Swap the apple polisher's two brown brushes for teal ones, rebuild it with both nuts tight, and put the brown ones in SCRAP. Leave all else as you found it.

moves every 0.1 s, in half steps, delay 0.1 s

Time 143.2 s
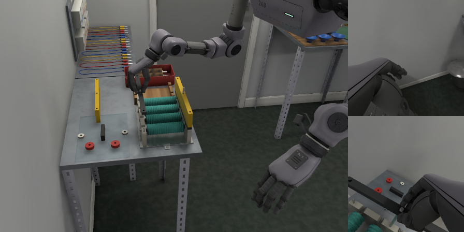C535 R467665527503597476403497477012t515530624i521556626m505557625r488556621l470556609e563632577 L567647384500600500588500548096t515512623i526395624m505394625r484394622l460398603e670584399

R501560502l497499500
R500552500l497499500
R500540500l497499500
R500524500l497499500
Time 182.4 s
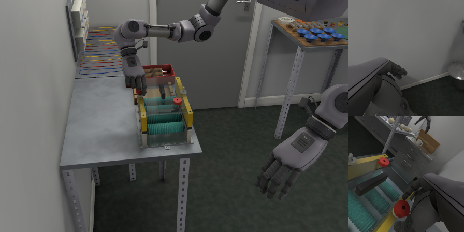C535 R467661526502600500540499408031t515515624i523578626m505544573r489540566l473538559e529613573 L567635384500600500588500548096t515512623i526395624m505394625r484394622l460398603e669571398

R535500484501500502500
R555500473501500504500
R550502462
R527502454
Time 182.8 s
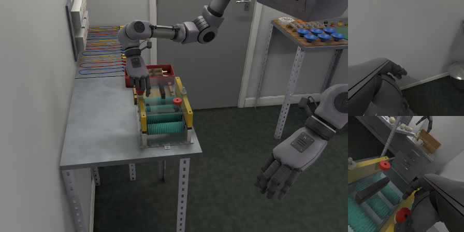C535 R474661523500600501540501408036t514509625i523578626m505543574r489540566l473537559e536616572 L567635384500600500588500548096t515512623i526395624m505394625r484394622l460398603e669571398

R497500449t500508500
R472500456t497510500
R451498478t494508499
R445498504t492501499
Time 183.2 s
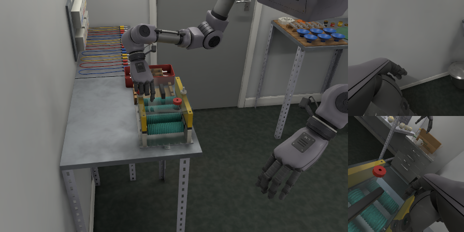C535 R474662514501600500539500408025t521521624i523578626m505543574r489540566l473537559e534617563 L567635383500600500588500548096t515512623i526395624m505394625r484394622l460398603e670571398

R459500534t493495500
R483502546t495491501
R509502549t498488501
R529504540t501488501
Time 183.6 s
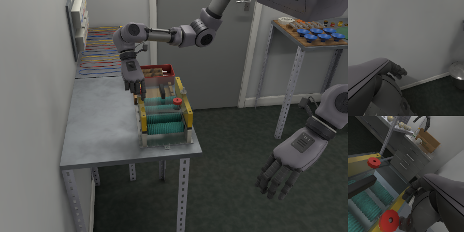C535 R467661519500600500540500408024t509522623i523578626m505543574r489540566l473537559e530615568 L567635383500600500588500548096t515512623i526395624m505394625r484394622l460398603e669571398

R546504519t506492501
R548504494t508498501
R535502468t508503501
R517502454t506507500
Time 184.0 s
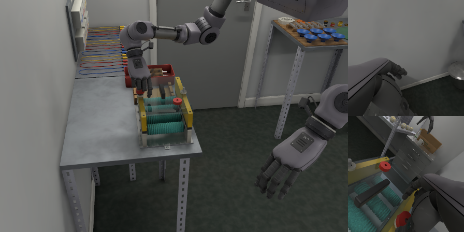C535 R475662522500600501540501408041t513505624i523578626m505543574r489540566l473537559e537617571 L567635384500600500588500547096t515512623i526395624m505394625r484394622l460398603e669571398

R489500451t503511500
R467500461t498513500
R448498485t493512500
R445498512t489504500
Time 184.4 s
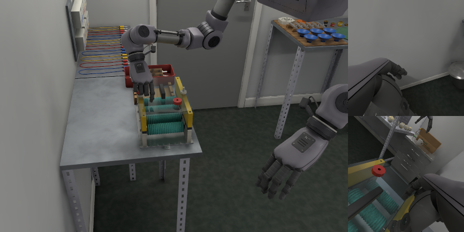C535 R473662514501600500539500408026t525520624i523578626m505543574r489540566l473537559e533617563 L567635383500600500588500548096t515512623i526395624m505394625r484394622l460398603e670571398

R463500539t492496500
R489502551t494490501
R515504550t497486501
R535504538t501485501
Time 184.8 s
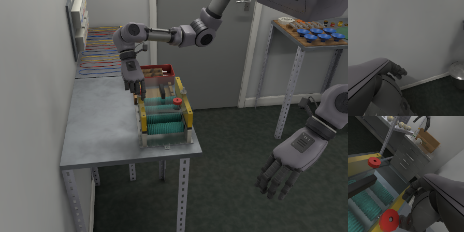C535 R467661519500600500540500408021t508525623i523578626m505543574r489540566l473537559e530615569 L567635383500600500588500548096t515512623i526395624m505394625r484394622l460398603e669571398

R551506513t506490501
R548504485t509497501
R530502463t508503501
R508502452t506508501
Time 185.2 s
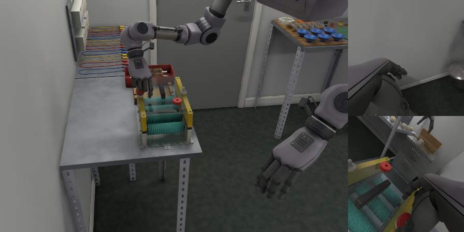C535 R475662521500600501540501408042t513504624i523578626m505543574r489540566l473537559e537617570 L567635384500600500588500547096t515512623i526395624m505394625r484394622l460398603e669571398

R481500453t503512500
R462500465t498514500
R448498491t491512500
R447500520t488502500
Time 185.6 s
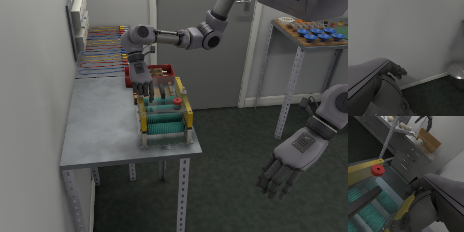C535 R473662513501600500539500408025t525521624i523578626m505543574r489540566l473537559e533617562 L567635383500600500588500548096t515512623i526395624m505394625r484394622l460398603e670571398

R469502546t491494500
R495504551t494489501
R522504546t498486501
R542504532t503486502
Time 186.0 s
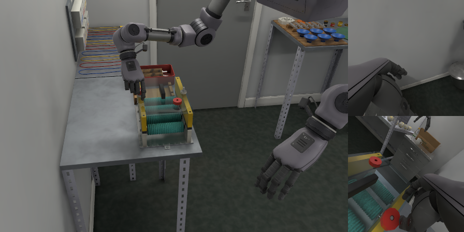C535 R467662520499600500540500408023t508523623i523578626m505543574r489540566l473537559e530615569 L567635383500600500588500548096t515512623i526395624m505394625r484394622l460398603e669571398

R552506509t506491501
R544504480t508499501
R524502458t507504501
R501500450t506509501
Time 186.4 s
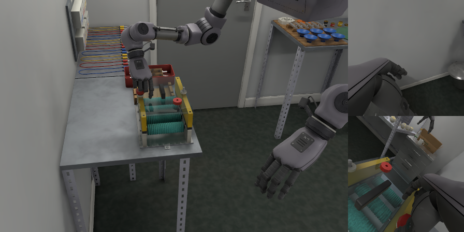C535 R475662521500600501540501408043t514503624i523578626m505543574r489540566l473537559e537617570 L567635384500600500588500547096t515512623i526395624m505394625r484394622l460398603e669571398

R476500457t502513500
R455500471t497515500
R446498498t489513499
R450500523t486503500
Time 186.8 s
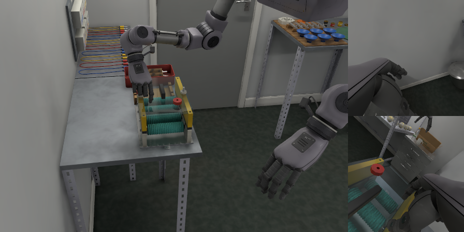C535 R472662514501600501539500408023t526522624i523578626m505543574r489540566l473537559e532616562 L567635383500600500588500548096t515512623i526395624m505394625r484394622l460398603e670571398

R475502548t490494501
R504504553t494488501
R528504544t498486501
R545504528t503486501
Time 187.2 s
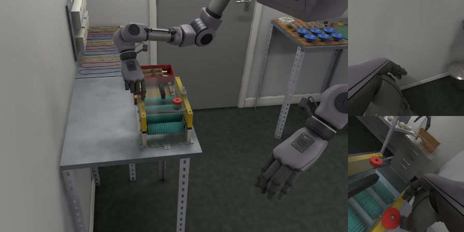C535 R467662520499600500540500408023t506522623i523578626m505543574r489540566l473537559e531615570 L567635383500600500588500548096t515512623i526395624m505394625r484394622l460398603e669570398

R552506501t507493501
R546504479t510500501
R540502479t509506501
R530502496t507511501
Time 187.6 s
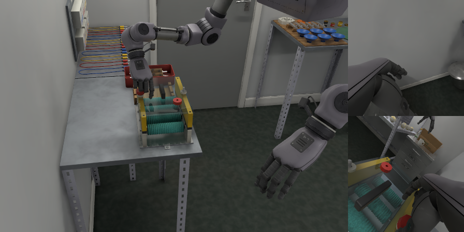C535 R476662521500600501540501408042t513504624i523578626m505543574r489540566l473537559e539617572 L567635384500600500588500547096t515512623i526395624m505394625r484394622l460398603e669571398

R497500528t502508500
R462498543t499504500
R439498527
R437498504
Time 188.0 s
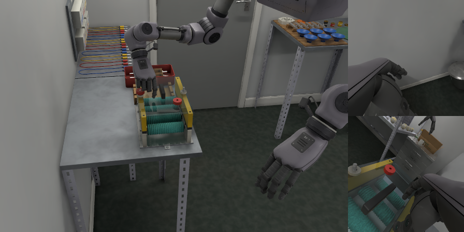C535 R474662526500600501540501408031t516514624i523578626m505543574r489540566l473537559e534615576 L567635384500600500588500548096t515512623i526395624m505394625r484394622l460398603e669571398

R459498494
hold
hold
hold
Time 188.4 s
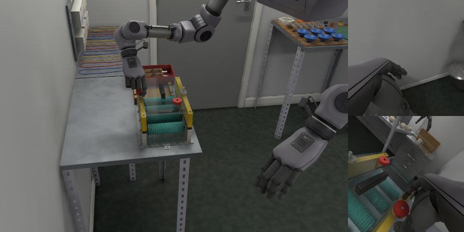C535 R467662526500600500540500408031t516515624i523578626m505543574r489540566l473537559e530613573 L567635384500600500588500548096t515512623i526395624m505394625r484394622l460398603e669571398

Rt500501500i500498500
Rt500504500i500495500
hold
Rt499504500i499495500
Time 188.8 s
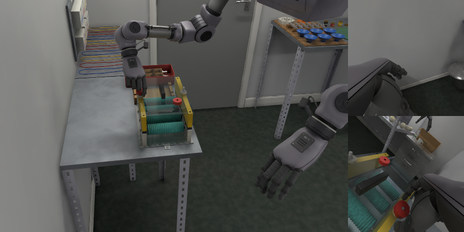C535 R467662525500600500540500408027t516517624i523575626m505543574r489540566l473537559e530614573 L567635384500600500588500548096t515512623i526395624m505394625r484394622l460398603e669571398

Rt499504500i499495500
Rt500504500i500495500
Rt500504500i499495500
Rt500504500i500497500
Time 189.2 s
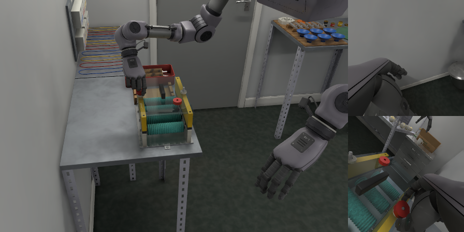C535 R467662525500600500540500408020t515521624i522569626m505543574r489540566l473537559e530614573 L567635384500600500588500548096t515512623i526395624m505394625r484394622l460398603e669571398

Rt500504500i500500499
Ri499495499
Rt501516496i498482495m500500498r500500498l500500499
Rt503527491i498471489m500500497r500500497l500500497
Rt503529490i497470487m500500497r500500497
Rt504529490i497470487m500500497r500500497l500500498
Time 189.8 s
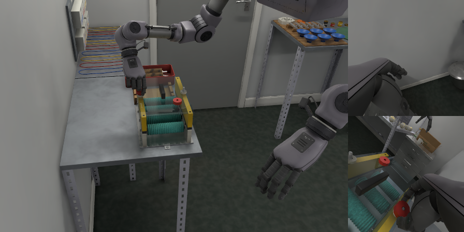C535 R467662525500600500540500408015t514525624i522567625m505544572r489540564l473538557e530614573 L567635384500600500588500548096t515512623i526395624m505394625r484394622l460398603e669571398

Rt505530489i498469486m500500497r500500497l500500498
Rt506533487i497466484m500500497r500500497l500500498
Ri497465484m500500497r500500497l500500498
Rt506533487m500500497r500501497l500501498
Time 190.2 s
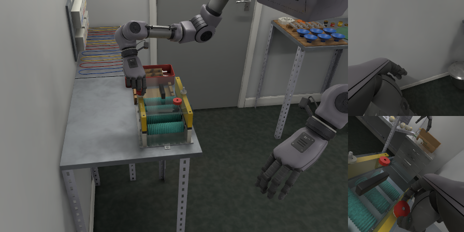C535 R467662526500600500540500408014t513526624i522567625m505544568r489540560l473537555e530614573 L567635384500600500588500548096t515512623i526395624m505394625r484394622l460398603e669571398

R498500501500506500500m500500497l500501498
R498500501500524500500
R498500501500542500500m500501498r500501499l500501498
R496500501500552500500
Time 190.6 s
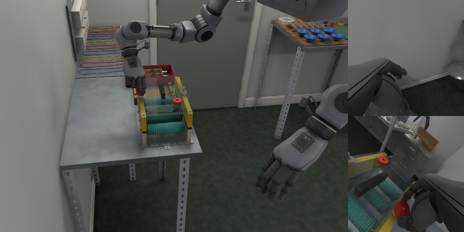C535 R467662526501600500530500405014t512526624i522566626m505544565r488541557l473538552e533614576 L567635384500600500588500548096t515512623i526395624m505394625r484394622l460398603e669571398

R496500501501554502500
R497500503501554502500t509534487m500501499r500501499l500501499
R497500503501554502500
R497500503501554502500
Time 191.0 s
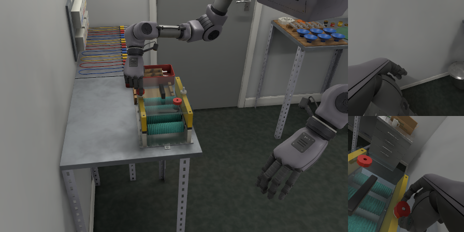C535 R467662526501600500493500400015t511526624i522566626m505545563r488542556l472540551e541615582 L567635383500600500588500548096t515512623i526395624m505394625r484394622l460398603e669571398

R497500503501554502500
R497500503501554502500
R497500503501554502500t512534486
R497500503501554502500
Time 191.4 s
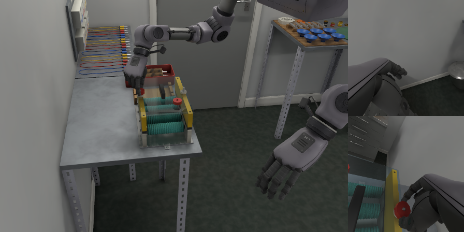C535 R468662526501600500457500410015t509526624i522566626m505545563r488543556l472540550e550617581 L567635383500600500588500548096t515512623i526395624m505394625r484394622l460398603e669571398

R497498505502550501500
R497498505502538499500
R497500505502528499500t514534487i497466483
R497500505502522501500
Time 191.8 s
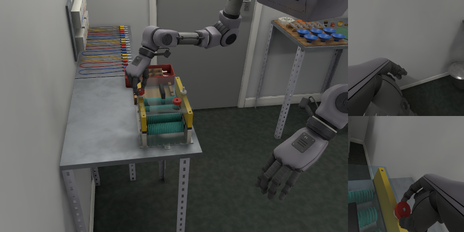C535 R468662526501600499432500426015t508526624i522566626m505545563r488543556l472540550e557619577 L567635383500600500588500548096t515512623i526395624m505394625r484394622l460398603e669571398

R499500502500500500500t516534486
hold
hold
hold
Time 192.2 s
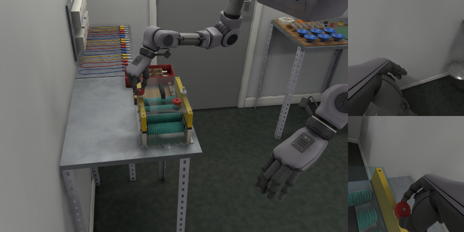C535 R467662526501600499432500427015t510525624i522566626m505545563r488543556l472540550e556619577 L567635384500600500588500548096t515512623i526395624m505394625r484394622l460398603e669571398

hold
Rt514531489i498468486
Rt507515497i498485496
Rt500499500i500501500
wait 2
R500500500t501500500i500500499
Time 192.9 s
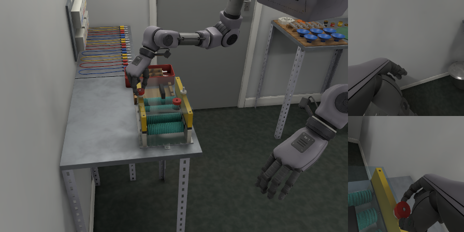C535 R467662526501600499432500427018t509524624i522569626m505545563r488543556l472540550e556619577 L567635383500600500588500548096t515512623i526395624m505394625r484394622l460398603e669571398

Rt501498500i500501500
Rt502494500i500504500m500499502r500499502l500499501
Rt505491500i501508500m500499505r500499505l500499504
Rt504492500i501509500m500500506r500499505l501497505
